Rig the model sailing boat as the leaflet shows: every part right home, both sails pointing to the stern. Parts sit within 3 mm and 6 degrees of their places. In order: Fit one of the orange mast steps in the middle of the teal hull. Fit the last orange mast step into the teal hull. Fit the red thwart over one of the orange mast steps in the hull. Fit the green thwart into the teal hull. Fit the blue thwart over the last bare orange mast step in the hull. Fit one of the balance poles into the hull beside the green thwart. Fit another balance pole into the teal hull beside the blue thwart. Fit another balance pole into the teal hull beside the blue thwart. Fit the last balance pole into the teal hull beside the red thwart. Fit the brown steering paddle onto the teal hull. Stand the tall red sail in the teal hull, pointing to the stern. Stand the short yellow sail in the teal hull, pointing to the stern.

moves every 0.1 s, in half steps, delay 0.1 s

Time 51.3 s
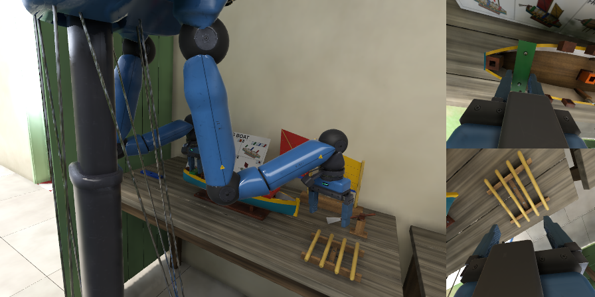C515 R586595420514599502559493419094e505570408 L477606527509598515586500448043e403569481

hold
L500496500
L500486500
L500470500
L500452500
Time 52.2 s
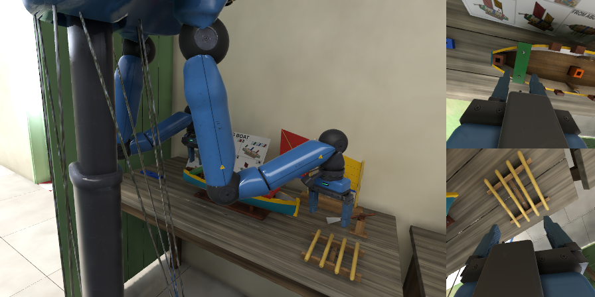C515 R586595420514599502559493419094e505570408 L477594527510598516586499448043e407570483

hold
L500500500
hold
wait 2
L499498498
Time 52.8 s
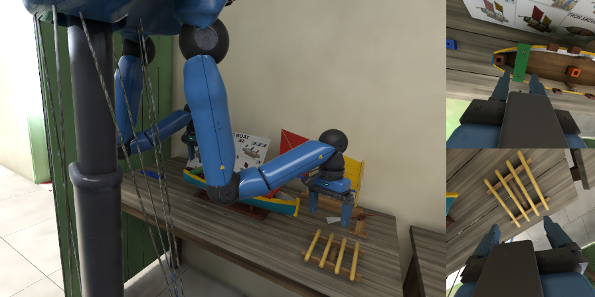C515 R586595420514599502559493419094e505570408 L477592527511598517586499448043e407570484

hold
hold
hold
B498500501
B488500505
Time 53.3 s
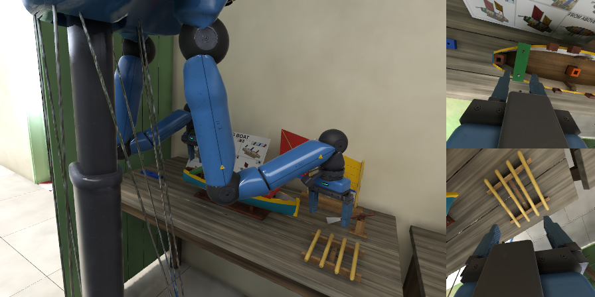C515 R586595420514599502559493419094e505570408 L477592527511598517586499448043e407570484

B474499512
B460498518
L488494492501500497500 B450497522
B444497524
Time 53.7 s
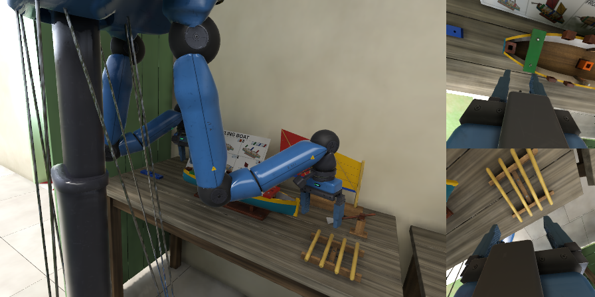C515 R577596419513599502562493422094e498570404 L464593521510598517588499452043e397570476

B444497524
B449497522
B458498519
B471499514
